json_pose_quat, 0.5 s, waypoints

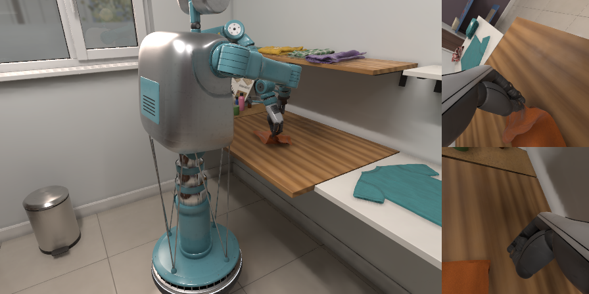R 573 26 846, -25 -12 -96, 79 55 -27, 0, tips 21 44 81, 17 48 124, 6 44 74. L 374 -137 850, 16 16 -97, 12 98 18, 0, tips 14 -43 124, 22 -49 125, 5 -43 123. Base. Camera -500 -982 1328, 51 75 -41, 82 -57 -2
{"right": {"position": [0.573, 0.026, 0.846], "rotation": [0.085, -0.462, -0.876, 0.111], "gripper": 0.000, "thumb": [0.021, 0.044, 0.081], "index": [0.017, 0.048, 0.124], "middle": [0.006, 0.044, 0.074]}, "left": {"position": [0.374, -0.137, 0.850], "rotation": [0.074, 0.069, 0.991, 0.085], "gripper": 0.000, "thumb": [0.014, -0.043, 0.124], "index": [0.022, -0.049, 0.125], "middle": [0.005, -0.043, 0.123]}, "base": [0.000, 0.000, 0.000]}

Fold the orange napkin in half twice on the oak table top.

{"right": {"rotation": [0.085, -0.462, -0.876, 0.112], "index": [0.017, 0.048, 0.125]}, "left": {"position": [0.367, -0.163, 0.823], "rotation": [0.065, 0.076, 0.987, 0.124], "thumb": [0.020, -0.079, 0.104], "index": [0.017, -0.023, 0.110], "middle": [0.005, -0.035, 0.118]}}
